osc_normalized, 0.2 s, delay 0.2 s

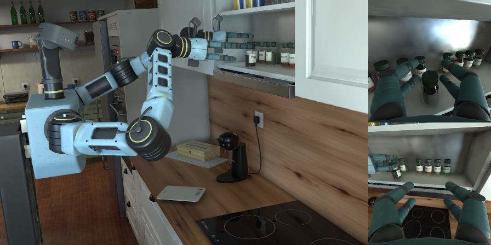R 578 -211 1605, 97 15 -17, 15 -99 0, 59, tips 19 -38 131, 19 38 131, -19 37 131, -19 -37 131. L 760 0 1625, 95 -31 -9, -31 -95 0, 42, tips 19 29 131, 19 -29 131, -19 -29 131, -19 29 131. Camera 73 -1415 1687, 28 93 -22, 95 -30 -6

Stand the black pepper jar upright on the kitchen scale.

[0.000, 0.000, 0.000, 0.000, 0.000, 0.000, -0.07, 0.000, 0.000, 0.000, 0.000, 0.000, 0.000, 0.000, 0.000, 0.000, 0.000, 0.000, 0.000, 0.000, 0.000, 0.000, 0.000, 0.000, 0.000, 0.52, 0.000, -0.022, 0.000, 0.000, 0.018, 0.000, 0.000, 0.018, 0.000, 0.000, -0.015, 0.000]
